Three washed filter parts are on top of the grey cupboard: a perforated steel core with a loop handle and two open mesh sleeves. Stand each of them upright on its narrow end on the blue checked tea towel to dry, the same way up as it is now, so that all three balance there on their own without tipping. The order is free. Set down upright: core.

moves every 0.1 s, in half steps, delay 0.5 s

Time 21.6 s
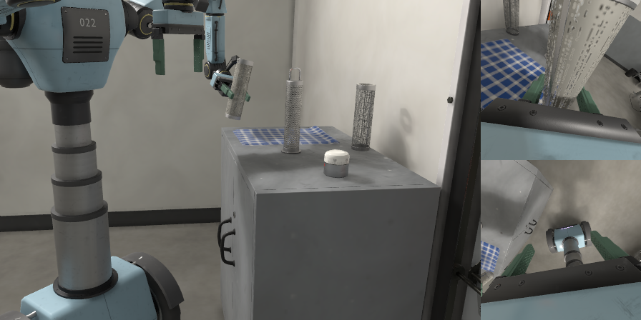C517 R466521496501600500441500419110e407478450 L506551623550534420418487444057e470461655

hold
hold
L500514500
L500528500500500498500
L500534500503500497500
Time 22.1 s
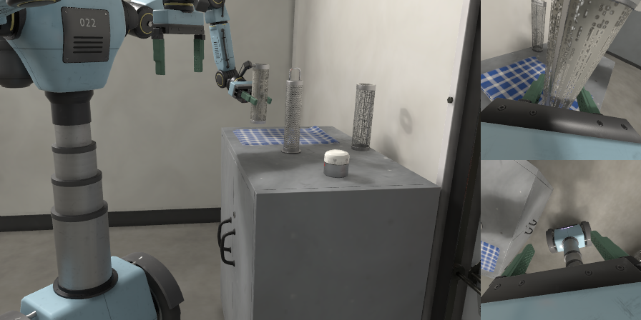C517 R466521496501600500441500419110e407478450 L521555626561530427423500436057e469467658

L498534500
L498526500
L500518500
L500514500
L500512500
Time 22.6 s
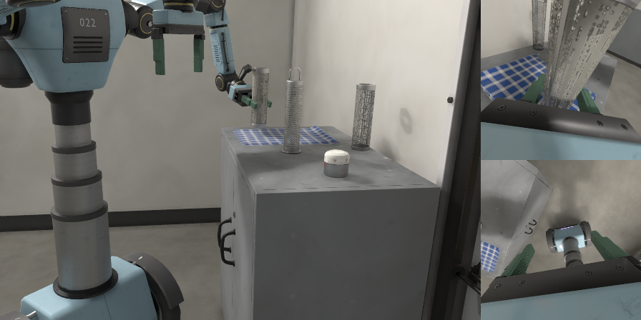C517 R466521496500600500441500419110e407478450 L521560626562530427424501436057e470471660

L500506500
hold
hold
L500502500500500500535
hold
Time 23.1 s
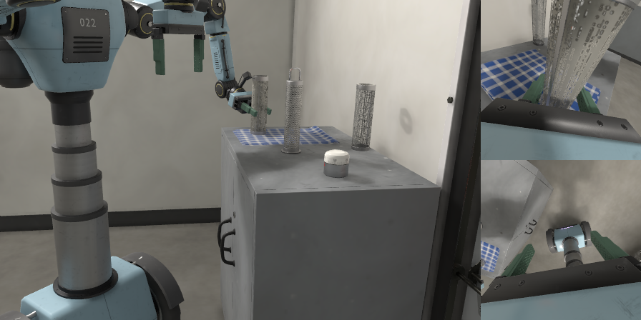C517 R466521496501600500441500419110e407478450 L521565626562530428424502436057e469477661

L500502500
hold
hold
hold
hold
hold
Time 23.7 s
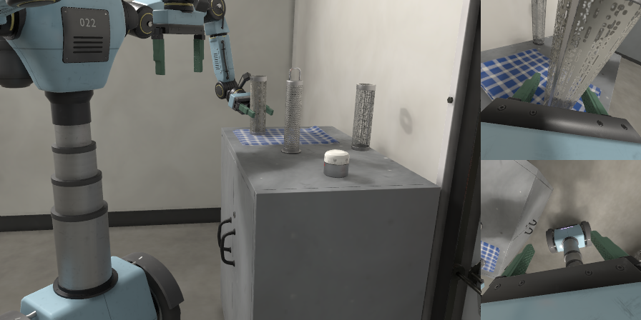C517 R466521496500600500441500419110e407478450 L521566626562530428424502436091e469477661

hold
hold
L498498501
L486492515501504502500
L472482530500508506500e507474487
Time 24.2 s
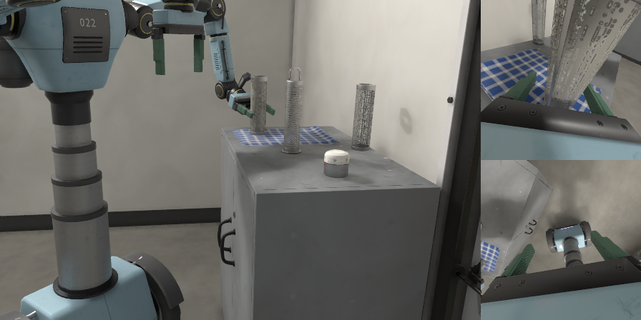C517 R466521496500600500441500419110e407478450 L521566626562530428424502436092e469477661

L457466547501510511500
L447454561502510515500
L447440563504510517500
L454432559506508516500
L472426545507502514500
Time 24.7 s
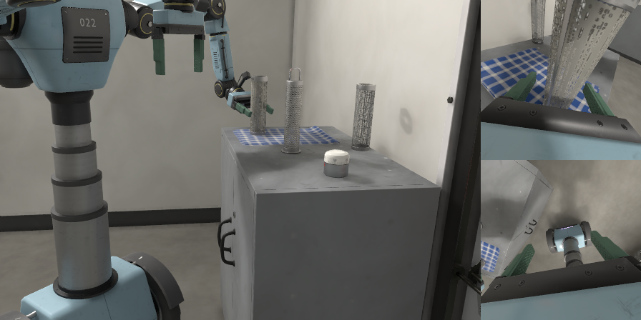C517 R466521496500600500441500419110e407478450 L518563629559532426422500438092e470474660

L491420527507498514500
L515420500507492512500e499422440
L532422473510486509500e498418425
L543430451511482505500e493418416
L546440440512482503500e489428415
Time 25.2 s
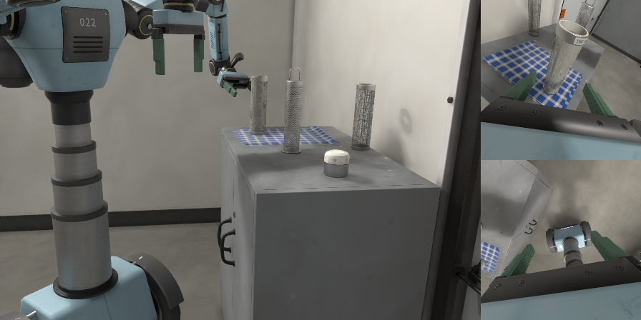C517 R466521496500600500441500419110e407478450 L505547645548544424418491443092e471457652

L537458445508486502500e484446434
L527474457505490503500e459456483
L522482462503492503500e416458545
L521480456504492501500e390468577
L522478446506490500500e396486575
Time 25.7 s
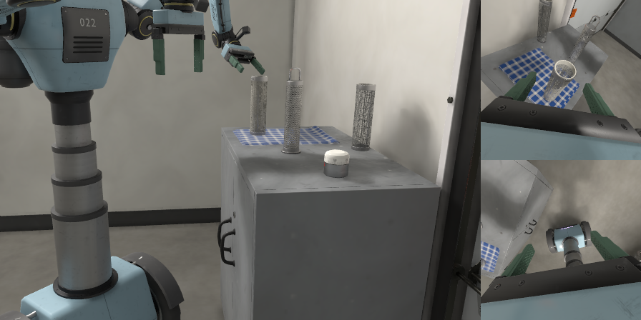C517 R466521496500600500441500419110e407478450 L512528638553554434426491433092e470440637

L526478428510486501500e420498556
L529478417510484502500e443508547
L522482415509486504500e462530559
L514486421507488504500e475564584
L508490436505492503500e490596596
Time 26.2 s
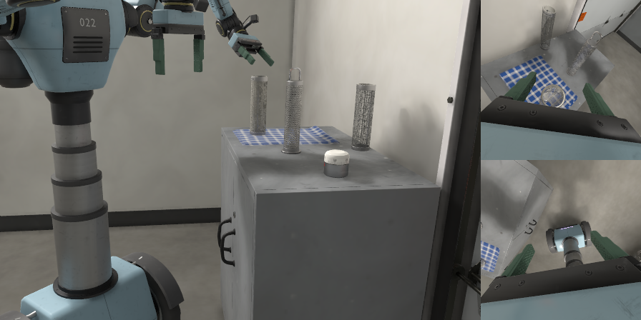C517 R466521496500600500441500419110e407478450 L519521625558558443434493426092e454428637

L502494451505494503500e506592574
L500498461
L500498467504496501500
L501500471
L500500475502498500500
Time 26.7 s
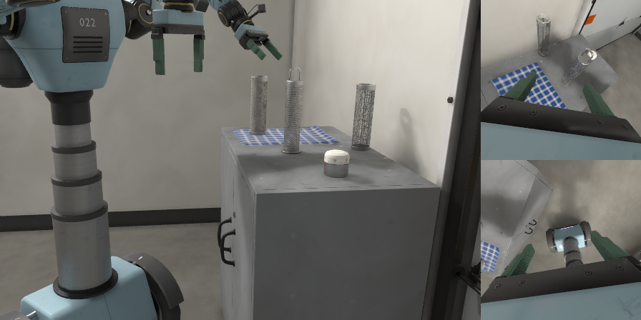C517 R466521496501600500441500419110e407478450 L525515602563563456444497417092e438441661

L499498473501496502500
L496500468503496503500
L493500455503496503500
L491500446503496503500
L492502459503496503500
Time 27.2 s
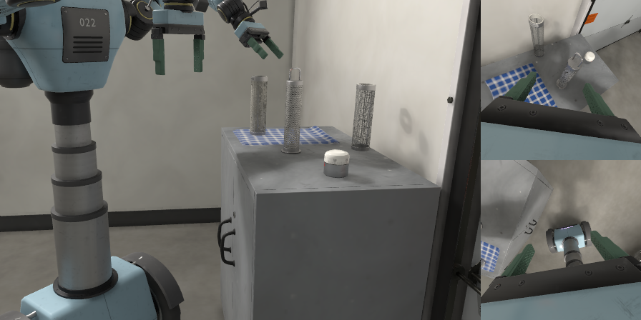C517 R466521496501600500441500419110e407478450 L525515593564566460447499415092e444451666

L494500476
hold
hold
hold
L512514493
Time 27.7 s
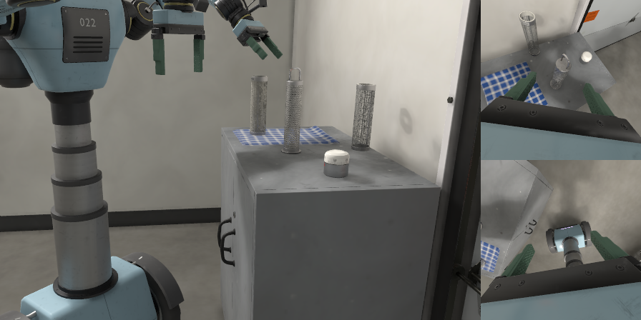C517 R466521496500600500441500419110e407478450 L524515582563569464451500413092e455458665

L524526486
L536538478e549552488
L544546474
L544550472
L544550474
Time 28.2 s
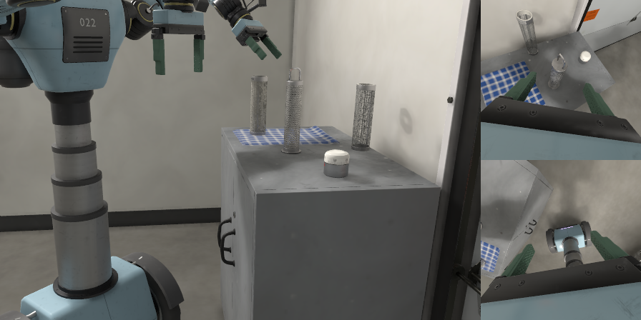C517 R466521496501600500441500419110e407478450 L524516580563569464451500413092e457461664

L543552478e533674475
L543552478500500500476
L535542474
L524532479
L513518489
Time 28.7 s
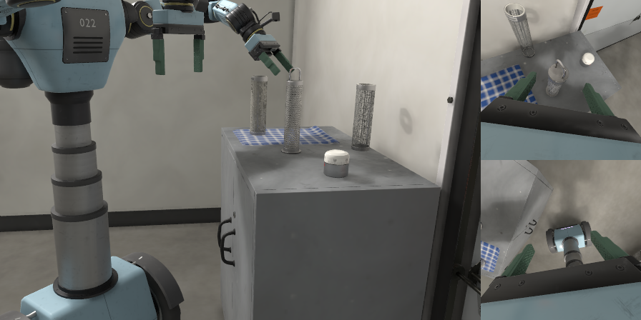C517 R466521496501600500441500419110e407478450 L535528573563569464451500413092e471486661

hold
hold
L498498500500500500460
L500500500500500500460
L500500500500500500460
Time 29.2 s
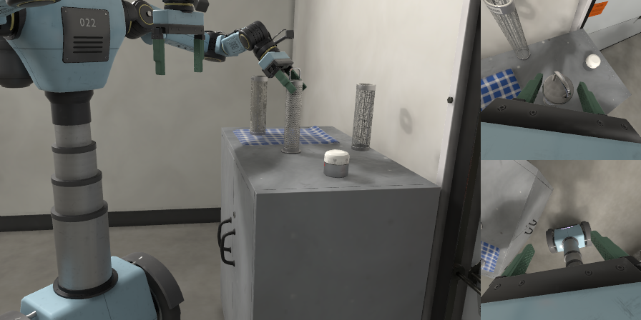C517 R466521496501600500441500419110e407478450 L544538569563569464451500413068e475512653

L500500500500500500460
L500500500500500500490
L500500500500500500490
L500500500500500500490
hold
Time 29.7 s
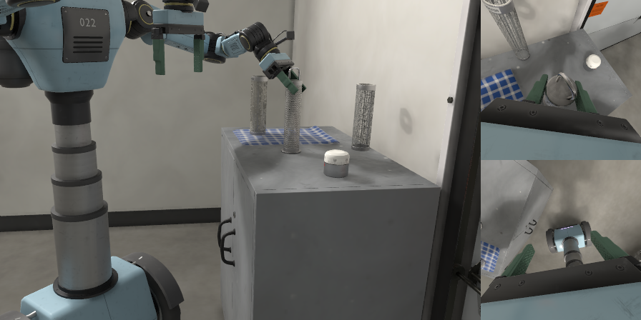C517 R466521496500600500441500419110e407478450 L544538569563569464451500413048e475512653

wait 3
L500476500
L500454500
L500444500
L500450500
L500470500
L500490500
hold
hold
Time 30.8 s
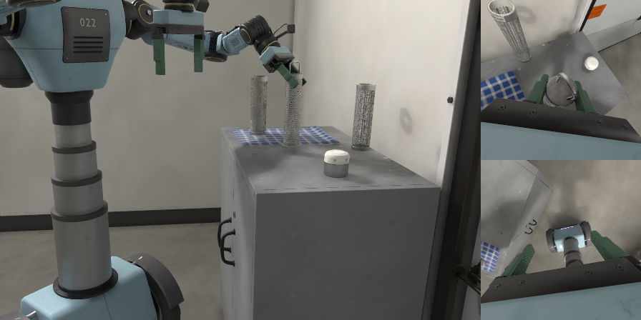C517 R466521496500600500441500419110e407478450 L544531569563569465451500413048e476510653

L516498518500492500500
L534498537500482500500
L545496557500474500500
L548496570500468500500
L545494575500464498500
L537496573500462498500
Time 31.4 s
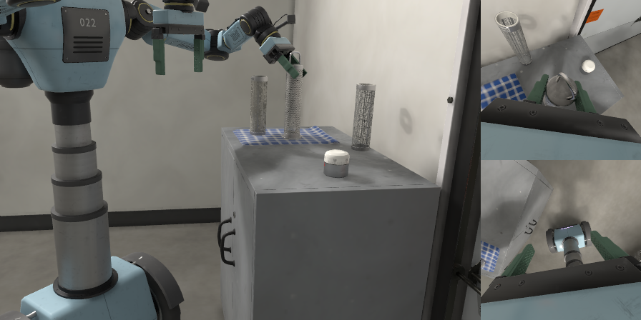C517 R466521496500600500441500419110e407478450 L544527569563569465451500413048e477509652

L529496573500462500500
L521496573500464500500
L512496575502464500500
L505496578502462500500
L499496578500462500500
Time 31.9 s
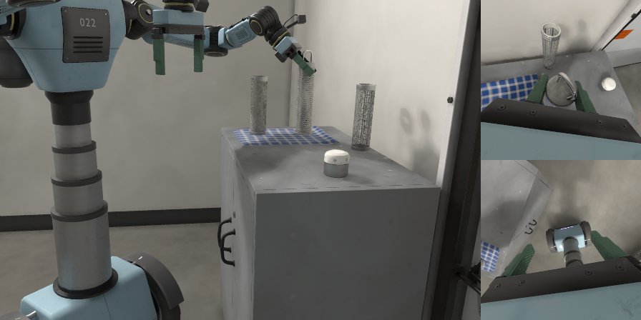C517 R466521496501600500441500419110e407478450 L557526589571569487481500402048e476505655

L491496576500464500500
L483494576500464500500e481398518
L477494575500464500500e479410511
L470496579500464502500e476420506
L464504576501464502500e476434504
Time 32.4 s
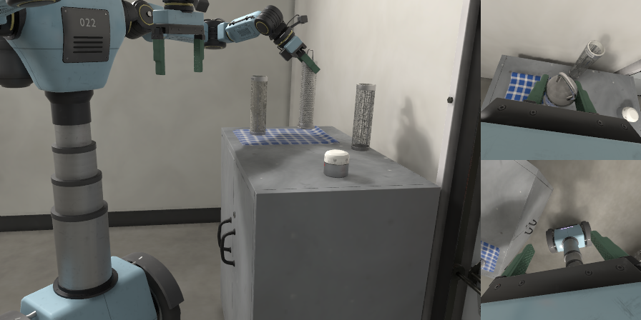C517 R466521496500600500441500419110e407478450 L560525607572569510513500401048e474500658

L468514560500468500500e485464502
L475530541500476500500e493492504
L486548523502486500500e506516500
L494554509502492500500
L496544501500496502500
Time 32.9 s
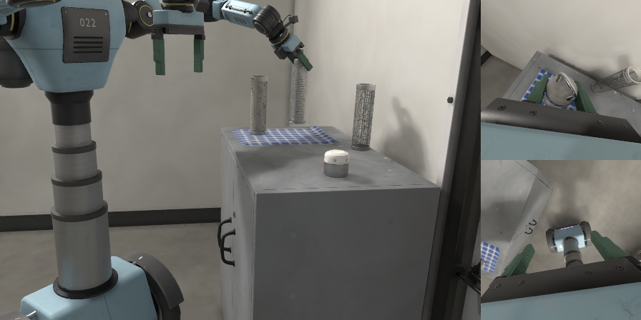C517 R466522496500600500441500419110e407478450 L554525628564569533546500411048e468476662

L498526500
hold
L498504500
hold
hold
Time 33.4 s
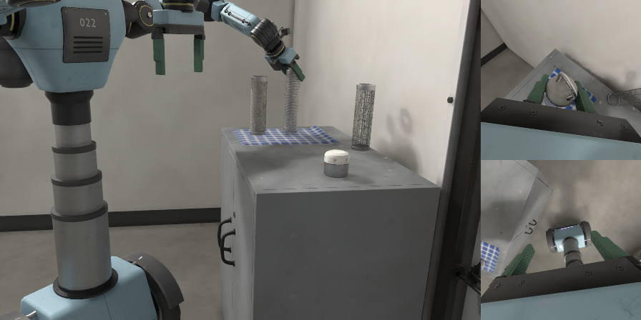C517 R466521496500600500441500419110e407478450 L550536636558569544560500420048e468476662

L500506500500500500540
L500506500500500500540
L500504500500500502539
L500500500
hold
hold
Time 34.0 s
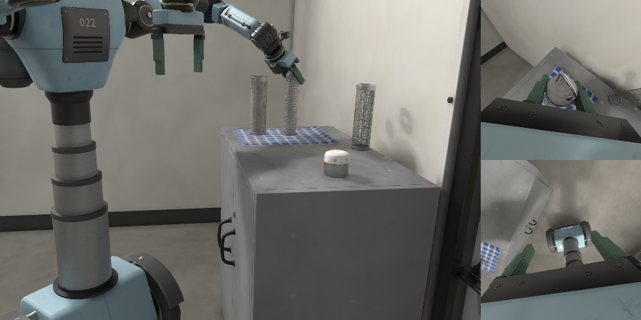C517 R466521496501600500441500419110e407478450 L550537636558569544560500420048e468476662

hold
hold
hold
hold
L499498498
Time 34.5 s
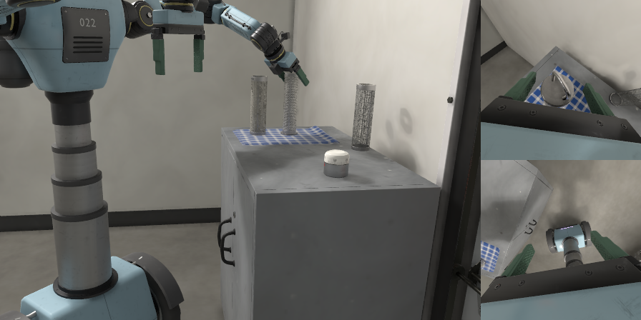C517 R466521496500600500441500419110e407478450 L550538636558569544560500420092e468477662

L488486489500502500500
L475470475500504500500
L461450457498506500500
L453438443496510501500
L452430436494514500500
